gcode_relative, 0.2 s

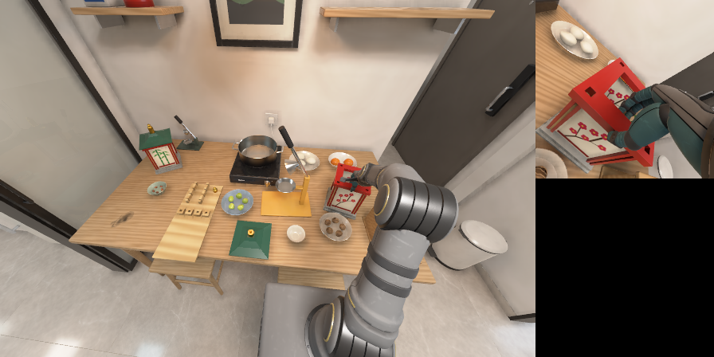R 575 -151 202, 5 -2 -100, 96 -27 5, 26, tips 13 19 104, 20 58 105, 5 58 105. Base. Head 6 46. Camera 20 166 788, 69 7 -72, 10 -100 0

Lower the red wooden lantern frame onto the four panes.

G91 G1 X-0.1 Y0.1 Z-1.0 A-0.2 B0.0 C-0.2 S11.4
